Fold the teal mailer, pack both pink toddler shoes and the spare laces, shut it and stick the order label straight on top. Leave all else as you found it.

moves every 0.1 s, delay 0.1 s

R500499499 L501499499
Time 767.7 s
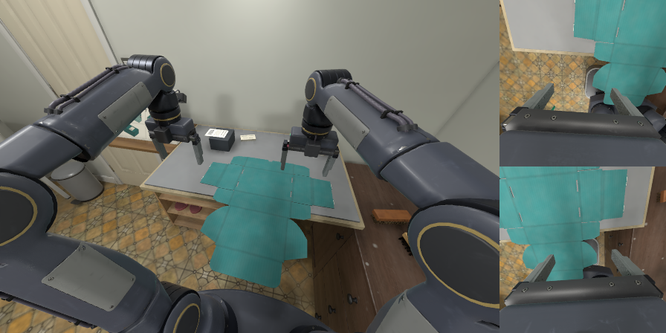C542 R540586341500600500598500478110e555537264 L449582347500600500598500478110e431539272 E513542

B499503497
R501500499 B497510490
B494519481
B491529471
B488538462
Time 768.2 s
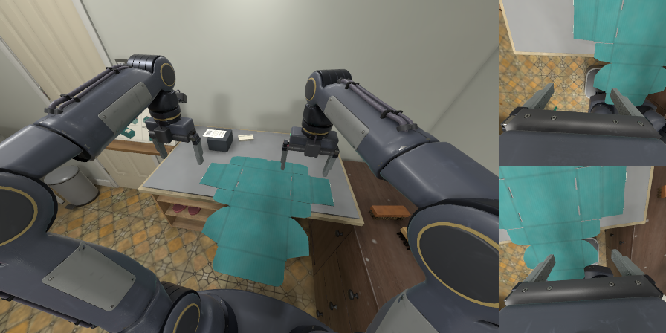C542 R540587341500600500598500478110e554537264 L449582347500600500598500478110e430539272 E513542

L498500499 B486547453
B485554447
B484559442
B483563437
B482566434
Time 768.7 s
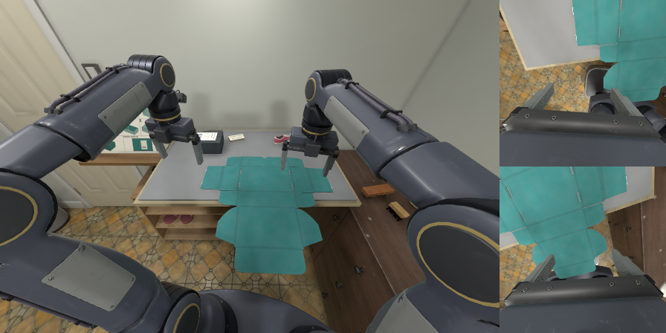C542 R540587341500600500598500478110e557537266 L449582347500600500598500478110e433539271 E513542

B482566435
B482565436
B483562439
B484559442
B486552448
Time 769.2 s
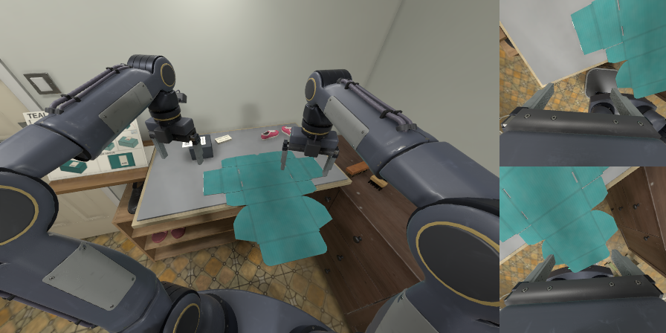C541 R540587341500600500598500478110e558537266 L449582347500600500598500478110e434539272 E513542

B487544456
B489538461
B492528472
B494519482
B497509491
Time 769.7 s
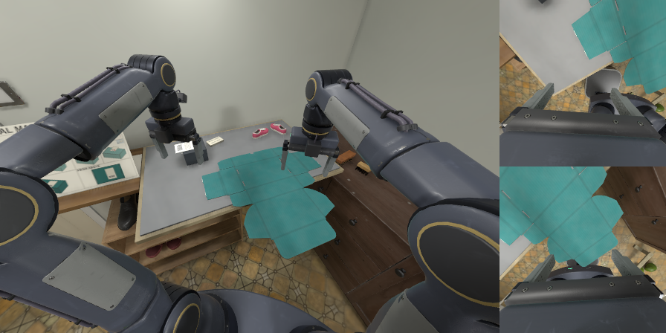C542 R541587341500600500598500478110e556537265 L449582347500600500598500478110e432539272 E513542

R501499498
hold
hold
hold
R500498499 L500498499
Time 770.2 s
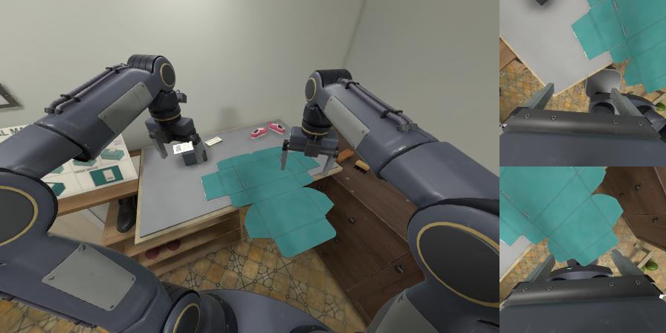C542 R540586341500600500598500478110e555537265 L449582347500600500598500478110e431539272 E513542

R501494499e500495500 L501494499e500495501
R501488499e500488500 L501487499e500488500
R501481498e500481500 L501481498e500481500
R501476498e500479501 L501476498e500479501
R501473499e500479501 L500472499e501478502
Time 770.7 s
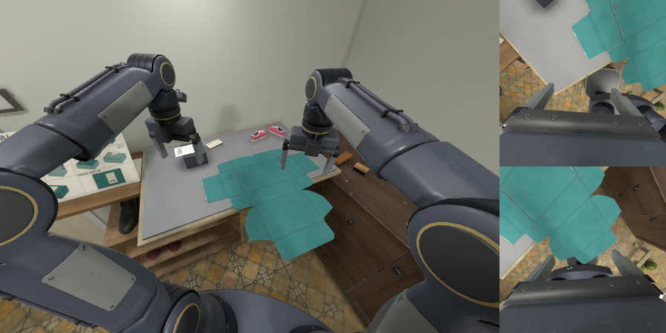C542 R540586341500600500598500478110e555538265 L449581347500600500598500478110e431540273 E513542

R501477499e500480501 L500476499e501479501
R500478499e500479501 L501478499e500479501
R500478498e500480501 L501479498e500480501
R500478499e499479501 L500478499e500479501
R501480499e499479500 L500480499e500479500
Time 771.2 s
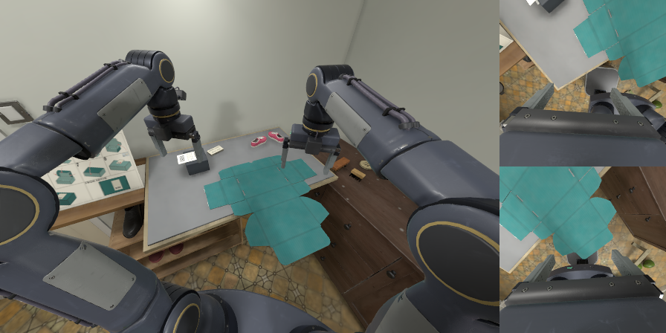C542 R540585341500600500598500478110e555537265 L449580347500600500598500478110e431539273 E513542

R501479499e500479500 L500479499e500479500
R501478498e500479500 L501478498e500479500
R500479498e500480500 L501479498e500479500
R500480499e500479500 L501480498e500479500
R501485499e500479500 L500484499e500479500
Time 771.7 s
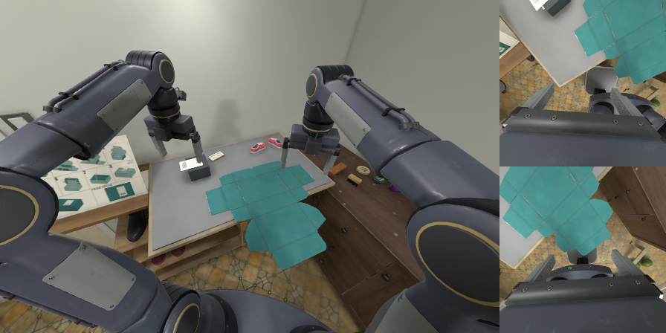C542 R540585341500600500598500478110e555538265 L449580347500600500598500478110e431540273 E513542

R501491499e500485500 L500490499e500485500
hold
hold
hold
hold
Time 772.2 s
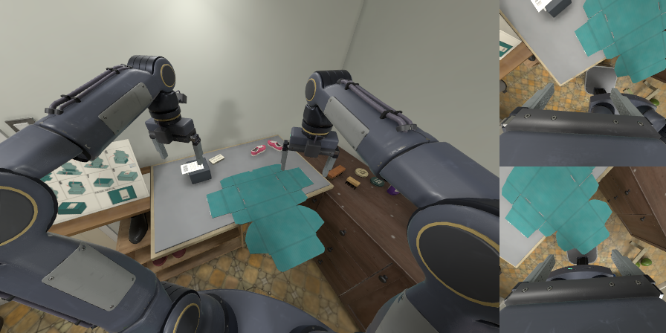C542 R540587341500600500598500478110e555537265 L449582347500600499598500478110e431539272 E513542

hold
E494504
E476516
E454529
E445535
E457527
hold
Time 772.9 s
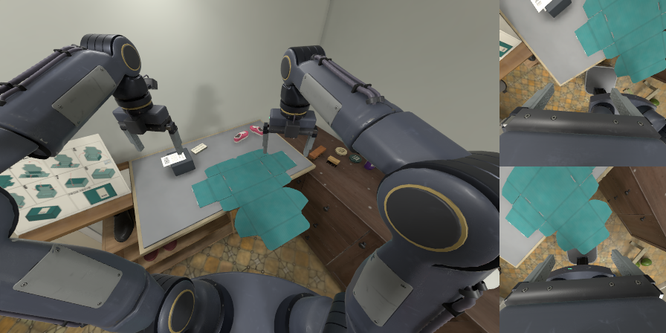C547 R523585347500600500600500493110e549535273 L432580339500600500600500493110e425537262 E505547

hold
hold
hold
hold
hold
R491509498500504500480 L501504502500502500469
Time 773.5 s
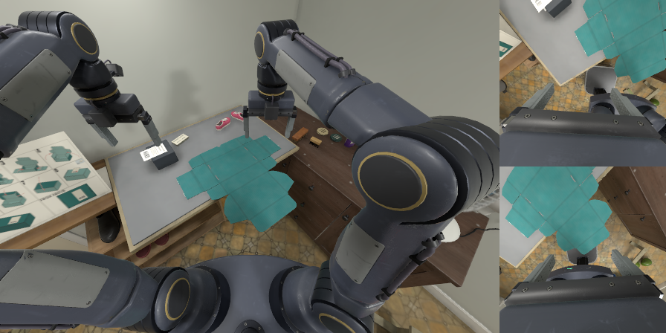C550 R513584349500600500600500502110e545534278 L423579333500600500600500502110e423536256 E500550

R480521497500509500465 L500511507500505500460
R468532498500513500500 L499517511500507500460
R460539497500516500460 L499521514500508500460
R458543497500517500460 L500523515500509500460
R458544497501518501460 L500524515501509500460
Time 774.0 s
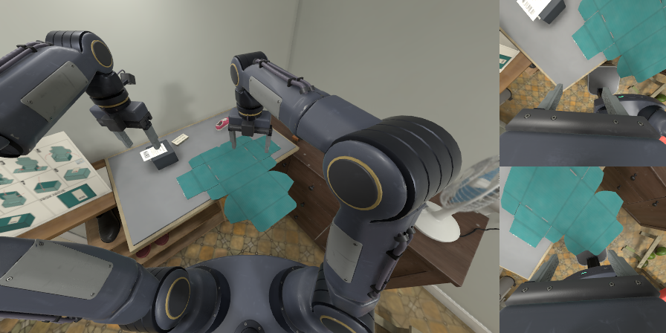C550 R498599348501600499598499480088e537536279 L422587339500600499600500491069e423536260 E500550

R459542497501517501463 L500523515501509500460
R458542496500517501462 L500523515500509500460
R458543497500517500500 L498526517500510500467
R458543497501517500475 L496529519501511500500
R458543497501518501500 L493534522501513500500
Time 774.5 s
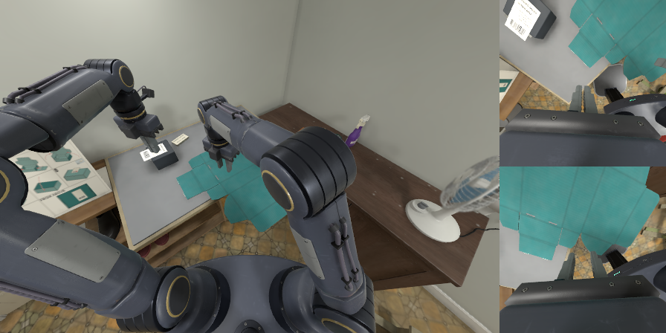C550 R475623346501600499586499450022e519543283 L421601348500600499596499473000e422537269 E500550

R460541497501518501485 L491537525500515501500
R459543498500517501500e462531506 L489543529500517501500
R460545498500516501500 L489547531501518500500
R465546498501514501500 L493548532501518500500
R472545498501512501500 L499547532501518500500
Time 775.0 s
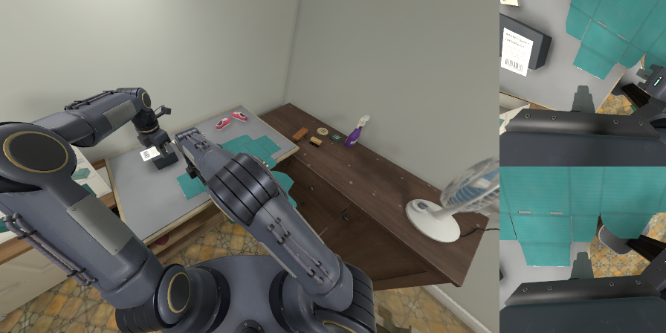C550 R453647345500600500566500425000e499559286 L415625363500600499584499445000e420544286 E500550

R484541499500507501500 L505548532501518500500
R494534499 L509549532501517500500
R500518499 L511550528501515501500
R501505499501500500500 L510549522501512501500
L507544513501508500500
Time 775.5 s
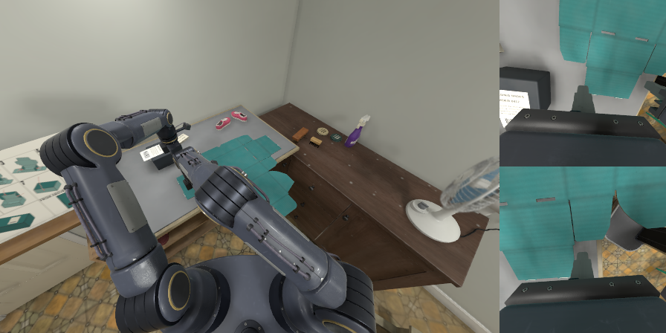C550 R447664344500600500559500419000e490570289 L418652380500600499563499422000e419560306 E500550

R501499499500500500500 L503534504
L501518500
L502504499
hold
hold
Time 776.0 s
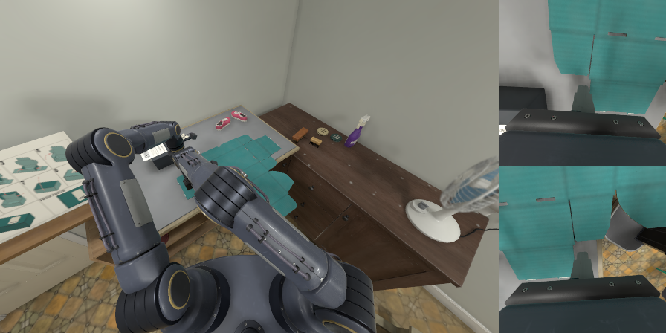C550 R446664344500600500559500419000e490571289 L419664382500600500559500419000e419568313 E500550

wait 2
R502498499
L502498498
hold
L501498499
hold
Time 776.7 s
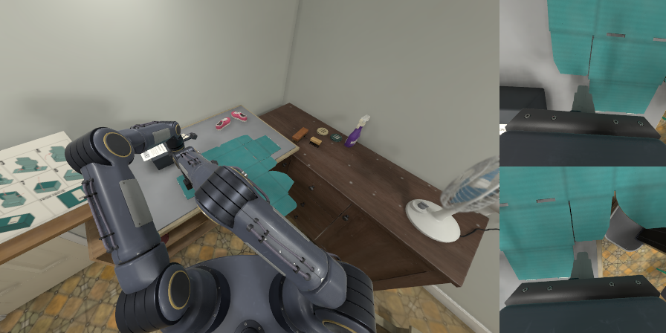C550 R447664344500600500559500419000e490570289 L419664382500600500559500419000e419567313 E500550

hold
R500507499 L500507499
R499515500 L499515500
R499515501500501500500 L500515499500501500500
R500510500 L501510499
hold
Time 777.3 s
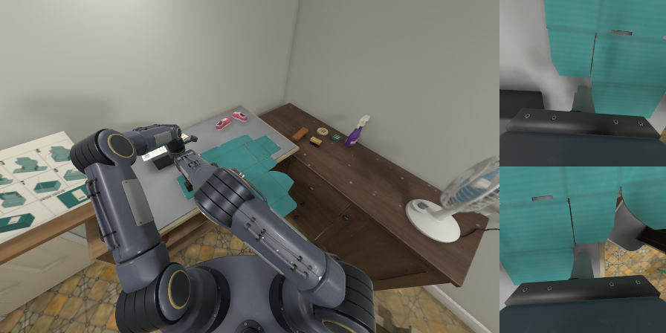C550 R446669345500600500559500419000e489573290 L419669382500600500559500419000e418570315 E500550

R501501499 L501500498
L501500499
hold
L501500498
R499500502 L503500496
R497499505 L505499493
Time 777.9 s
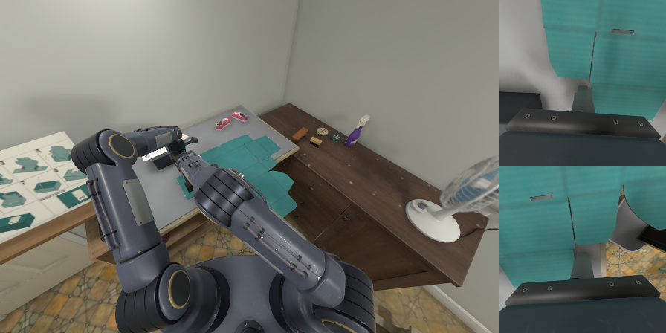C550 R446670345500600500558500419000e489574291 L419670382500600500559500419000e418570315 E500550

R496499506 L506499492
R497499504500499500500 L506499491500499500500
R501499498501496501500 L505499485500496500500
R506499491502493501500 L505500476499493499500
R510499485502490501500 L507500468498491499500
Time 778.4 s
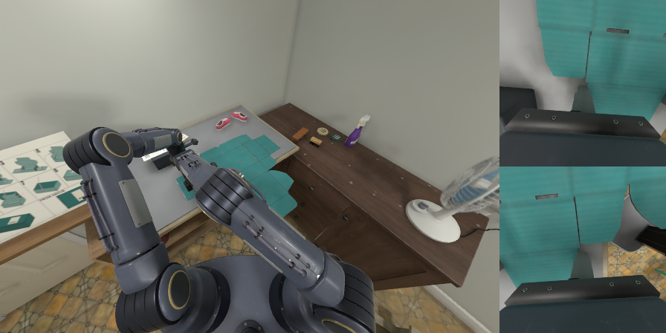C550 R446670345501600499562499421000e489575291 L420670378499600502562502422000e419567312 E500550

R512499483501489501500 L508500464498490499500
R514499482501487501500 L509500462498488499500
R514499482502486502500 L510500461497487499500
R517499482502485502500 L512500458497485498500
R518499482502485501500 L514500457498485498500
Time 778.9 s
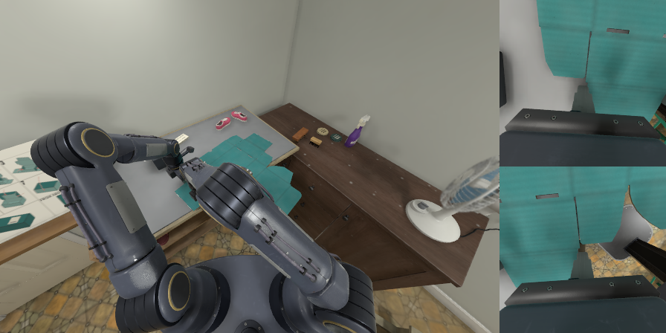C550 R454670335501600499578499437000e493566287 L421670362498600502578502437000e419558304 E500550

R518498483502484501500 L516500457498484498500
R520498484501482502500 L518500457498484499500
R520497488501482502500 L519500459498483499500
R521497491502483502500 L520501459498483498500
R521497496503483502500 L521501460497483498500
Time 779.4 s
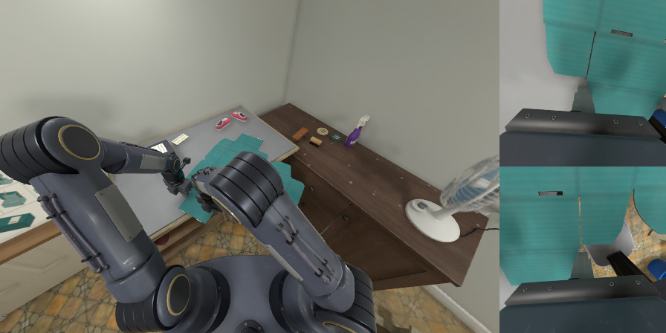C550 R466670325502600497593498464000e500556285 L428670343499600503593502464000e423548296 E500550

R522497500503483502500 L522501460497483499500
R521496504504483502500 L523501461496483499500
R520496508504483503500 L524501462496483498500
R516496511505484504500 L524501465496484498500
R514496513505485504500e514493503 L525501467496484499500
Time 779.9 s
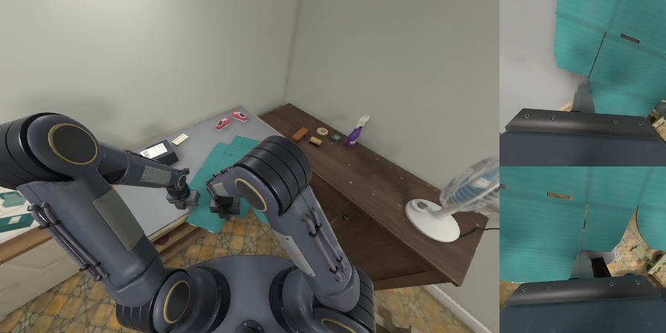C550 R480671320503600495600497495000e509550287 L438669328499600504600501495000e429543290 E500550

R512495516506485504500 L526502469496485499500
R509495520506486504500 L525502472496486498500
R505494524507487504500 L524502474495488498500
R502494527508488505500 L523502475495489498500
R499494528509490506500 L521502476495490498500
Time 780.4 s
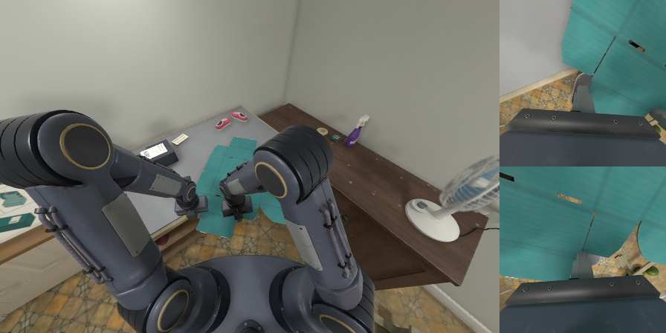C550 R491671319505600492598497521000e517548291 L448669320498600505598501521000e438539288 E500550

R502496517506491503500 L517501484496492498500
R511499505503495501500 L502499491498495499500
R515495502502499502515 L490494493
R517480502503504507500 L481479499500501499500
R518467501504508512528 L476464506500502499500
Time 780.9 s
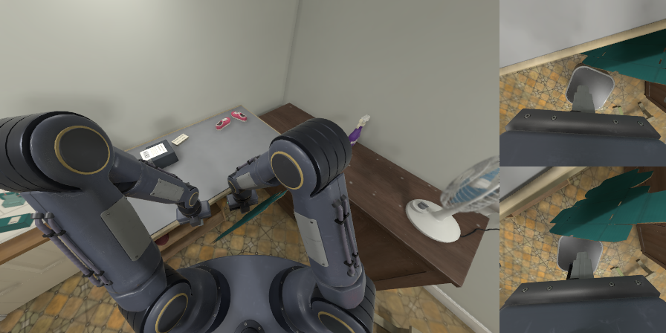C550 R494668326498600500595502530000e523546292 L450668312500600500595500531000e440538284 E500550

R522465499505511519500 L469459511500504500500
R525470499506514523514 L464463514499505501500
R524479501506514522500 L466471515499504501500
R520487502505511519500e552499490 L471478513500503501500
R519490502505510518500e548503492 L472481512500504500500
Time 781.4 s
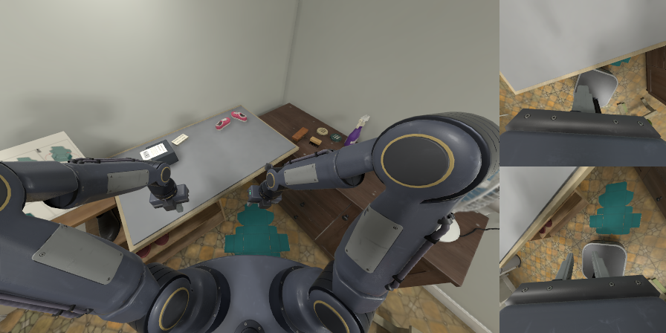C550 R505653327464592514593534510034e555536285 L432650319500600500597500524000e427535265 E500550

R518492503504509515500 L476483510500504500500
R517495505504507512500 L480485508
R517497507504506511500e540513501 L481486507500502501500
R517499507503505510500e537514500 L482487507500502501500
R517498507503505511500e538517499 L482487507501502500500
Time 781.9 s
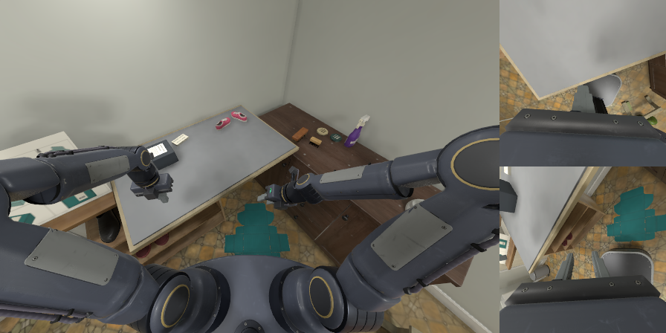C550 R515650330445580526583556501034e579540283 L420642324500600500598500519000e425535262 E500550

R519500509503505512500e540521499 L480486508501503500500
R524502514504506513500e540524500 L476483510500503500500
R526503518505506513500e536525500 L475482510500503501500
R529504519506506514500 L473481511500503501500
R537506524507507518500 L466476514500504500500
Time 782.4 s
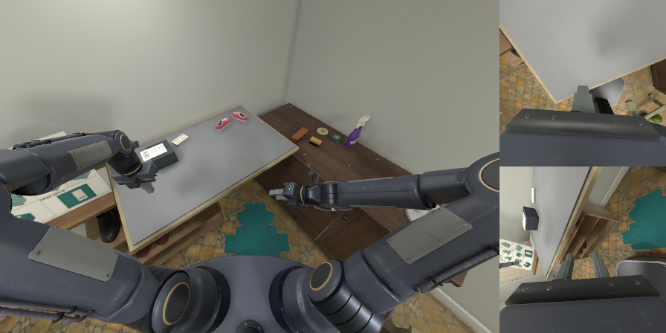C550 R526651338432563537567574497034e599551283 L408633329500600500599500514000e424536263 E500550

R543509530507509522500 L458471518500506500500
R539513531507509523500 L455469519500506500500
R531517529506508525500 L456470518500505500500
R515523527505507526500 L464475515500504501500
R502527523504506525500 L474482510500503501500
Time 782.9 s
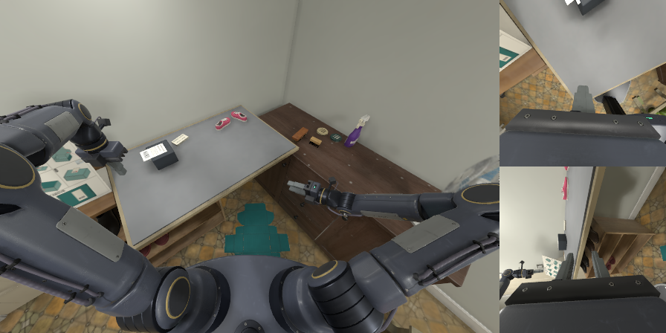C550 R545658354420526554530595499034e620577286 L385618339501600500600499504000e423538272 E500550

R491526518502505522500 L486491505500502500500
R486522512500503518500
R490512505500501509500
L500499498
R499499499
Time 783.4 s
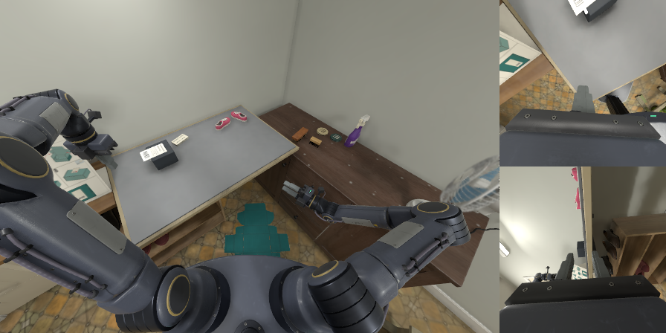C550 R541669361419500558500600500034e626610293 L380614341500600500600500502000e422540276 E500550

hold
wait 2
L499500499
L499501499
hold
hold
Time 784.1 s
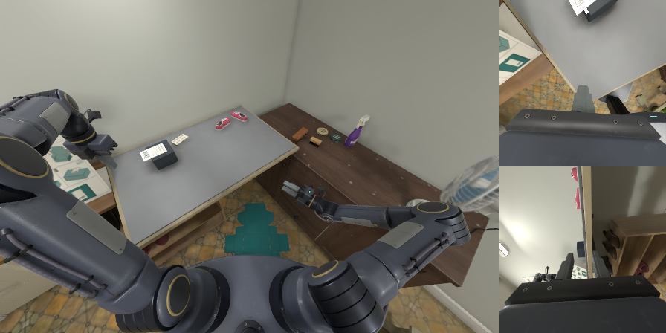C550 R541669361419500559500600500034e626610293 L380615341500600500600500502000e422540276 E500550

L500499499
B499499503
B497495512
B495490525
B493485538
R500499499 B491481549
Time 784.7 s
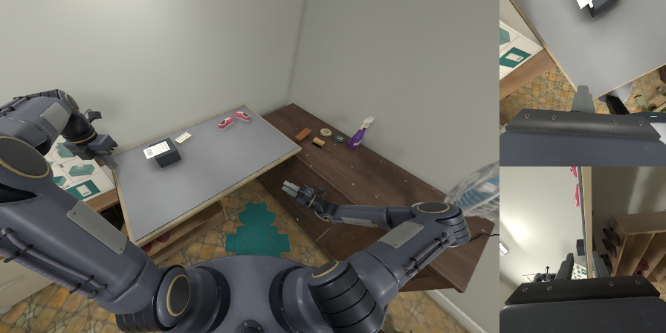C550 R541669361419500559500600500034e627609293 L380615341500600500600500502000e422540276 E500550

B489477559
B487475566
B486473572
B486471575
B486470576
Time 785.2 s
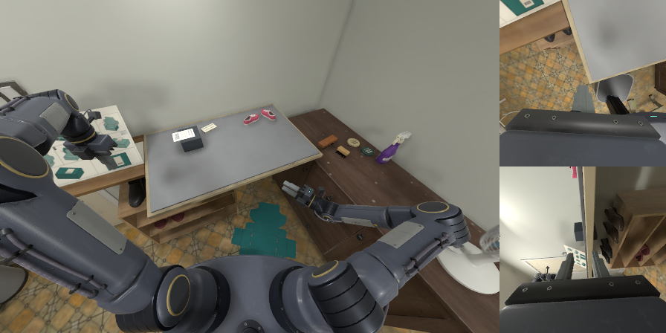C550 R540669361419500559500600500034e626610293 L380615341500600500600500502000e422540276 E500550

B486470577
B487472571
B488474567
B489477559
B490481549
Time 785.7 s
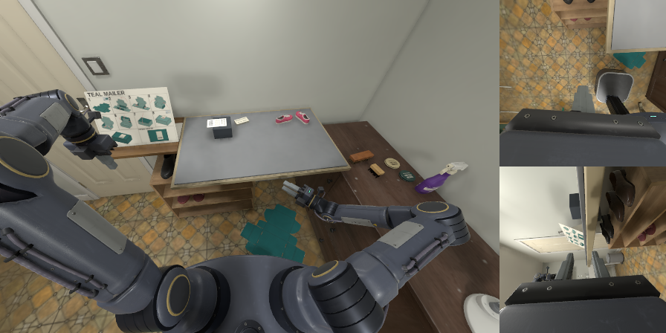C550 R540669362419500559500600500034e626610294 L380615341500600500600500502000e422540277 E500550

B492486537
B495491525
B498495513
hold
hold
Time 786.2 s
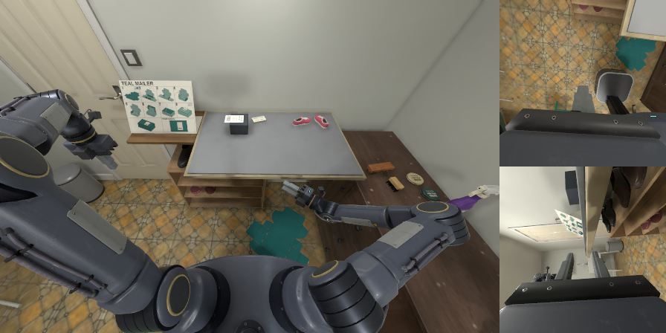C550 R540669362419500559500600500034e626610294 L380615341500600500600500502000e421540277 E500550

hold
hold
hold
hold
R501495486500498497484 L513505497500505500529
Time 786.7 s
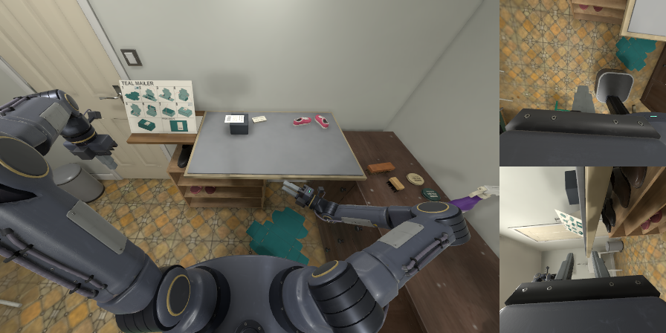C550 R540669361419500559500600500034e626610293 L380615341500600500600500502000e422540276 E500550

R501490470499497493474 L528511495501510500540
R503484455499495490500 L543516493501515501540
R503482447498493488466 L552519492501518501540
R503483446498492485500 L557521492501520501540
R504486450499490484500 L556522492501520501540
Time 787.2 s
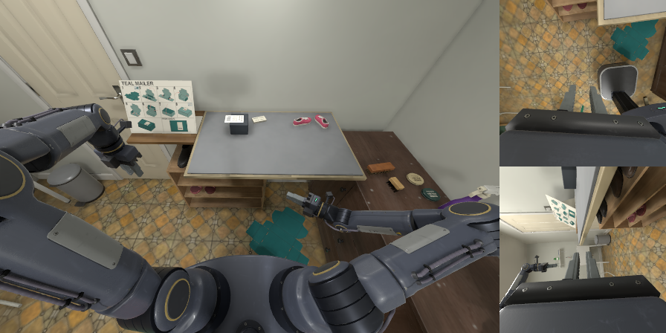C550 R542663341416515552517599498004e627593285 L400623339499600501597501477033e424537269 E500550

R505492460500486481500 L556523492501520500540
R507498471500482478500 L555524493501520500535
R509505483501478475500 L552528495502519501500
R510510491502475472500 L549532497503518501500
R511512496502473471500 L546537500504516500500
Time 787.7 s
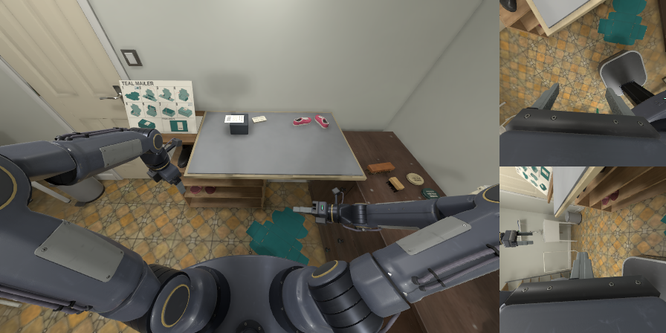C550 R546661325417550525554584512000e614564279 L430637337498600504582504443090e426536268 E500550

R512513497502473471500 L543540503505515500500
R513514498502473469500 L542544504506516501500
R512513498502474469500 L541544504506515501500
R512513497502474470500 L540544504506515501500
R512514497502473469500 L542545504506516501500
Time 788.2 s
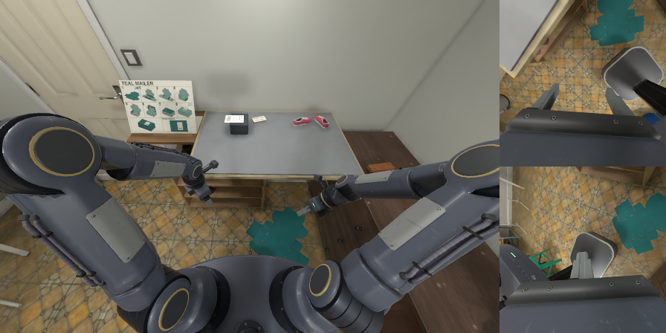C550 R553669324452587494575545548000e596551288 L454660339498599514562512423090e435539284 E500550

R512514498502473470500 L541544504505516500500
R511514498502472470500 L542545502504518501500
R511516499503474473500 L541543501502519501500
R511521500504475476500 L543544499500521502500
R511529504504476484500 L543544498499523502500
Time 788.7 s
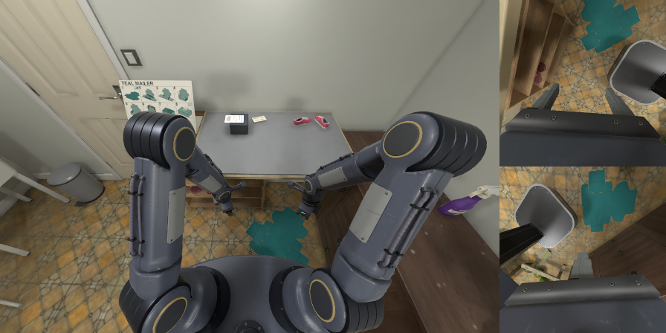C550 R559677323507599490555505584000e571547300 L476685341502598520533518407090e462550305 E500550

R511537509503478494500 L543543497498524502500
R510546513503479503500 L544543496497524503500
R509552516503480510500 L544543496497524503500
R509555517503481513500 L543542496498524502500
R509554517502483514500 L543542496498524502500
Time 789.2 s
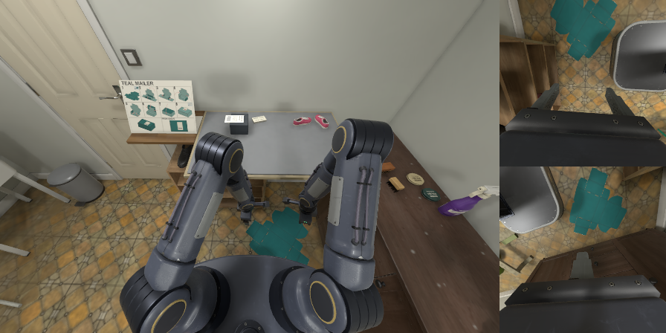C550 R565701330508600500518499598000e561562319 L500709339504599513488513402090e483572317 E500550

R507545514502486512500 L543542496497524502500
R506533511502489509500 L541541497497523502500
R502517506502494505500 L533534497498519502500
L525525497499514501500
L513512498500508500500
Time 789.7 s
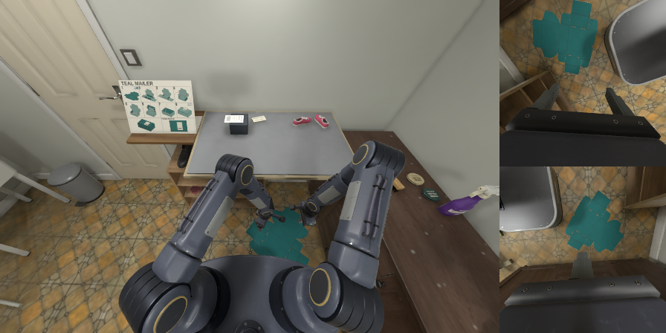C550 R567719336492600502498498600000e585584324 L520729338504600506451507413090e489598325 E500550

hold
R500499499500500500500
hold
hold
hold
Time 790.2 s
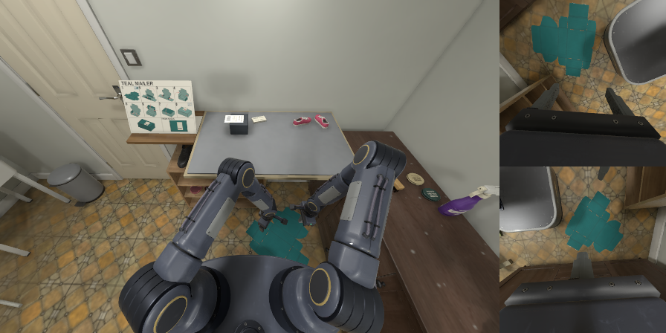C550 R568719336492600502498497600000e585584324 L523732338504600506445507417090e490602325 E500550

hold
R498500499
hold
L498499500
hold
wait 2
